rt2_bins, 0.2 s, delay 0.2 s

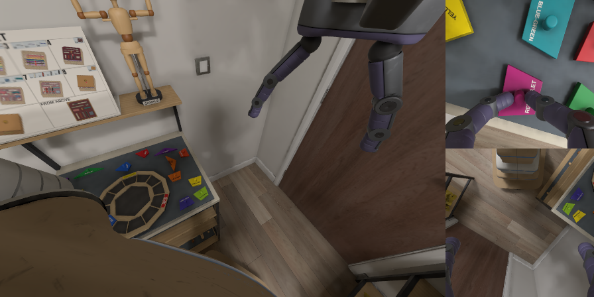R 283 24 530, 0 0 -100, 0 100 0, 126, tips 0 -74 146, 0 74 147. L -71 712 35, 13 -3 -99, -21 -98 0, 11, tips 0 14 146, 0 -14 147. Base. Camera 84 44 652, 61 33 -72, 48 -88 0

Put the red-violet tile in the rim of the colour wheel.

0 128 128 128 128 128 128 0 128 128 128 128 128 128 129 128 131 128 128 128 255 128 121 126 128 138 124 128 128 128
